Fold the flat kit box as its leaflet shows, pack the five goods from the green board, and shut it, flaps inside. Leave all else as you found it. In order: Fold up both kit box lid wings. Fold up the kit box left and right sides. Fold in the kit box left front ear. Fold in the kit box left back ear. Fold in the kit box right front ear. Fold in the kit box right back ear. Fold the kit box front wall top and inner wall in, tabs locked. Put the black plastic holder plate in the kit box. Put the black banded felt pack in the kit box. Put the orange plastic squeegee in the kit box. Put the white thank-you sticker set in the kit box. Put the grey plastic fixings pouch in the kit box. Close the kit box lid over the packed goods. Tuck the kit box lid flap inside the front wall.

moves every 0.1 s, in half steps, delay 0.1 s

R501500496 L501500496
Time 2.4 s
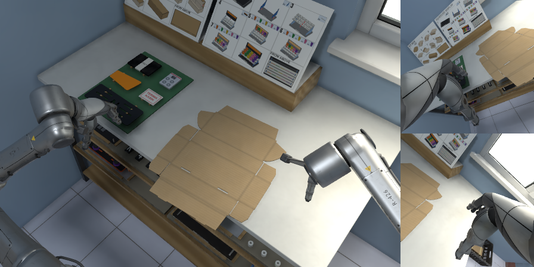C551 R581720397500600500554500584104t509490633i525612635m507613635r489613631e616684300 L434716431500600500446500416104t509510633i525388635m506387635r489387631e359718374

B502503500
B506512500
B511524499
B516537499
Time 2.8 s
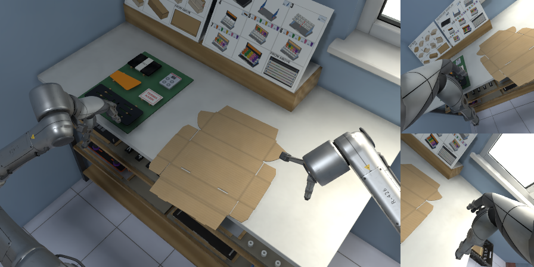C551 R579720400500600500554500584104t509490633i525612635m507613635r489613631e613684305 L432715434499600501446500416104t509510633i525388635m506387635r489387631e356718378

L496504501 B521547499
B525554499
B527558499
B528561499
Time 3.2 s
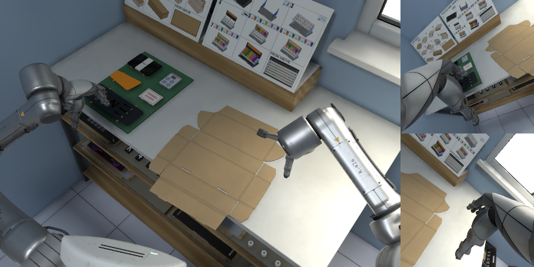C551 R566720420500600500554500584104t509490633i525612635m507613635r489613631e601684324 L419716455500600500446500416104t509510633i525388635m506387635r489387631e344718398

B527560499
B526556499
B522549499
B518541498
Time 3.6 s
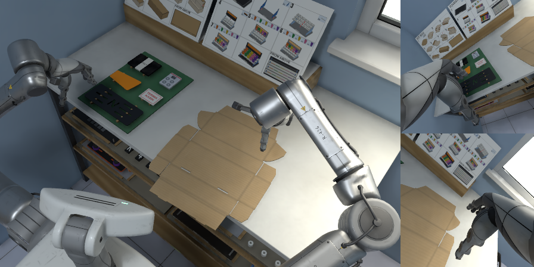C551 R553720440500600500554500584104t509490633i525612635m507613635r489613631e587684346 L406715475500600501446500416104t509510633i525388635m506387635r489387631e331718420

B513530499
B509518500
hold
hold
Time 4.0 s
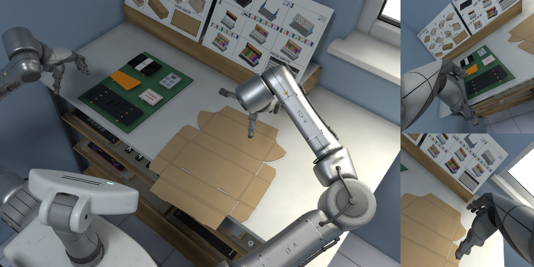C551 R547721450500600499555500584104t509490633i525612635m507613635r489613631e581684355 L401716485500600500446500416104t509510633i525388635m506387635r489387631e326718428

hold
hold
hold
hold
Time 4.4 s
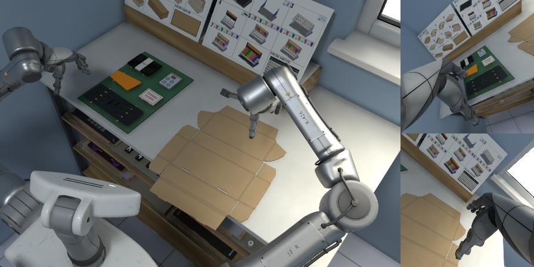C551 R548721449500600500555500584104t509490633i525612635m507613635r489613631e581684355 L401716484500600500446500416104t509510633i525388635m506387635r489387631e326719428

hold
hold
L501496496
R500492498e497496504 L500492498e500492500
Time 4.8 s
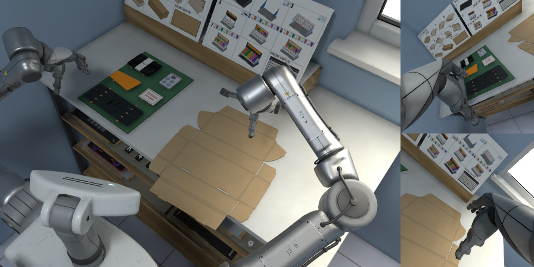C551 R548721449500600500555500584104t509490633i525612635m507613635r489613631e581684355 L401716484500600500446500416104t509510633i525388635m506387635r489387631e326719428

R498482498e497486504 L500482498e500482500
R498470498e499474504 L500470498e502472500
R501462496e499466504 L501462496e502464500
R501456496e499460504 L501454496e500456500
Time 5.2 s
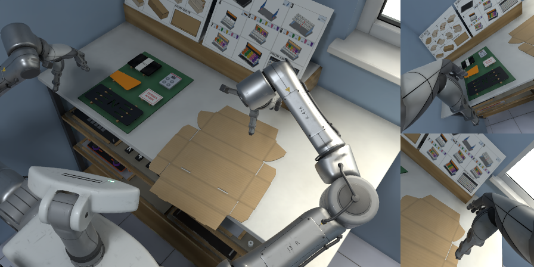C551 R548715449500600500555500584104t509490633i525612635m507613635r489613631e581679355 L401711484500600500446500416104t509510633i525388635m506387635r489387631e326714428

R500448498e497454504 L501448496e500448502
R500442498e495450503 L500440498e502442502
R501450496e497458504 L499450496e502452502
R501458496e500462502 L499456496e500458500
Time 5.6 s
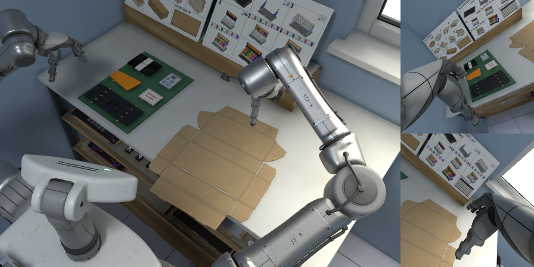C551 R548705449500600500555500584104t509490633i525612635m507613635r489613631e581669355 L401700484500600500446500416104t509510633i525388635m506387635r489387631e326703429

R500460498e499460504 L500458498e500458500
R500456498e499458504 L500454498e502454502
R501450496e499454504 L501450496e502450502
R501448496e498454502 L501450496e500448500
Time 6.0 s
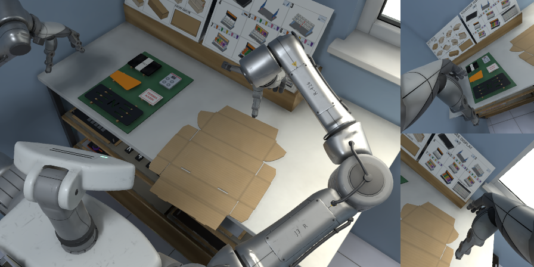C551 R548696449500600500555500584104t509490633i525612635m507613635r489613631e581660355 L401691484500600500446500416104t509510633i525388635m506387635r489387631e326694429

R501456496e497460504 L501456496e500454500
R501462496e499464504 L501460496e502460502
R500458498e499460504 L500456498e502458502
R500452498e499456504 L500452498e502452502
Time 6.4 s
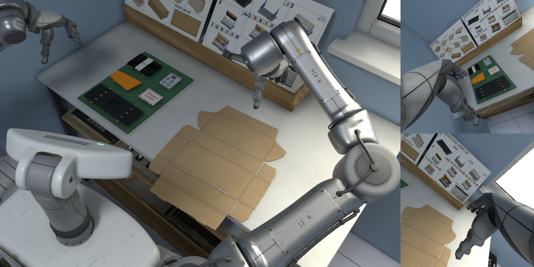C551 R548687449500600500555500584104t509490633i525612635m507613635r489613631e581651355 L401682484500600500446500416104t509510633i525388635m506387635r489387631e326685429

R501450496e497456504 L501450496e500450500
R501458496e499460504 L501458496e500456500
R501456496e499460504 L501456496e500456500
R500452498e499456504 L501452496e502452502
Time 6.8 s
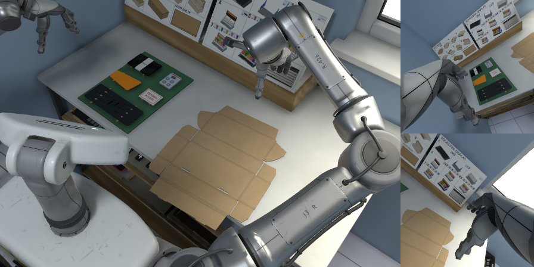C551 R548678449500600500555500584104t509490633i525612635m507613635r489613631e581642355 L401673484500600500446500416104t509510633i525388635m506387635r489387631e326676428

R500448498e497452504 L501448496e502448502
R501454496e497456504 L501452496e500454500
R501456496e500460502 L501454496e500454500
R501456496e499460504 L501454496e500454500
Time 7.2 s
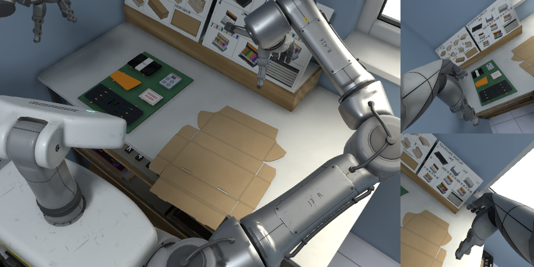C551 R548668449500600500555500584104t509490633i525612635m507613635r489613631e581633355 L401664484500600500446500416104t509510633i525388635m506387635r489387631e326667428

R501454496e499456504 L501452496e502452500
R501456496e499456504 L501456496e500454500
R501460496e499460504 L501462496e500460500
R501470496e499470504 L499470496e500468500
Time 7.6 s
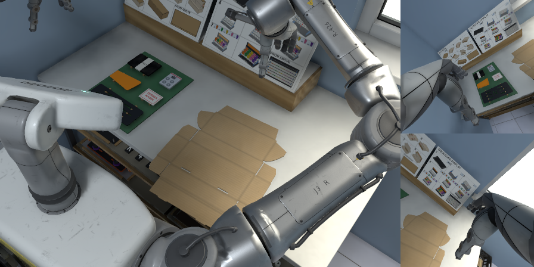C551 R548660449500600500555500584104t509490633i525612635m507613635r489613631e581623355 L401655484500600500446500416104t509510633i525388635m506387635r489387631e326658428

R501482496e499482504 L501480496e502478500
L500490498
hold
R500496498 L501496496
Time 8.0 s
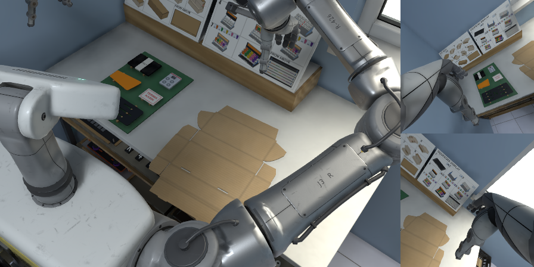C551 R548658449500600500555500584104t509490633i525612635m507613635r489613631e581621355 L401653484500600500446500416104t509510633i525388635m506387635r489387631e326656428

hold
R501496496
hold
Li499500500m500507500r500502500
Li496500500m499528494r499521500
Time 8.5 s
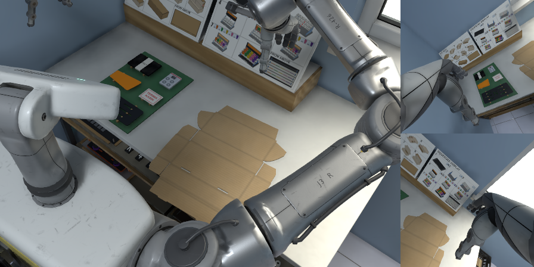C551 R548658449500600500555500584104t509490633i525612635m507613635r489613631e581621355 L401653484500600500446500416104t509510633i525388635m506388635r489387631e326656428

Li493500500m499553474r499555485
Li493500500m500553451r500562458
Lr501541445
Lr502513460
